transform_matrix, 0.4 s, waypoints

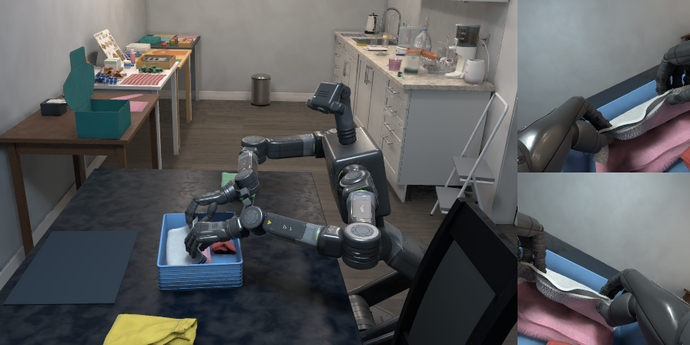R 598 208 850, 40 29 -87, 90 7 43, 2, tips 18 43 122, 21 61 126, 4 58 126, -13 53 121, -28 54 110. L 585 356 850, 44 -22 -87, -90 -8 -44, 3, tips 15 -34 126, 24 -51 126, 4 -53 126, -12 -46 121, -28 -49 109. Base. Camera 440 1698 1632, -3 -93 -37, -100 2 2
right matrix: -0.188 0.898 0.397 0.598 0.954 0.072 0.291 0.208 0.233 0.434 -0.870 0.850; gripper: 0.002; thumb: 0.018 0.043 0.122; index: 0.021 0.061 0.126; middle: 0.004 0.058 0.126; ring: -0.013 0.053 0.121; little: -0.028 0.054 0.110
left matrix: -0.027 -0.895 0.444 0.585 -0.973 -0.079 -0.219 0.356 0.231 -0.438 -0.869 0.850; gripper: 0.003; thumb: 0.015 -0.034 0.126; index: 0.024 -0.051 0.126; middle: 0.004 -0.053 0.126; ring: -0.012 -0.046 0.121; little: -0.028 -0.049 0.109
base: 0.000 0.000 0.000

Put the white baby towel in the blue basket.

right matrix: -0.168 0.933 0.320 0.578 0.956 0.075 0.282 0.207 0.239 0.353 -0.904 0.827; gripper: 0.000; thumb: 0.018 0.061 0.114; index: 0.020 0.046 0.121; middle: 0.004 0.051 0.122
left matrix: -0.005 -0.932 0.363 0.565 -0.970 -0.084 -0.229 0.354 0.244 -0.353 -0.903 0.828; gripper: 0.000; thumb: 0.018 -0.066 0.113; index: 0.020 -0.035 0.119; middle: 0.005 -0.044 0.122; ring: -0.012 -0.045 0.120
